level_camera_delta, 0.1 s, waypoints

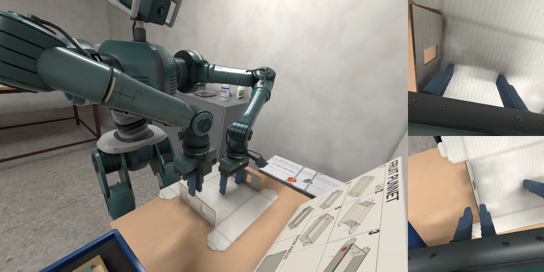R 8 355 425, 5 100 4, 72 -7 69, 14. L 136 431 549, 0 100 0, -72 0 -70, 78. Base. Camera 1274, 4 41 91, 100 -9 0

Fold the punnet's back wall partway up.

R511490476500526501500 L501511501500500500500 B501500500
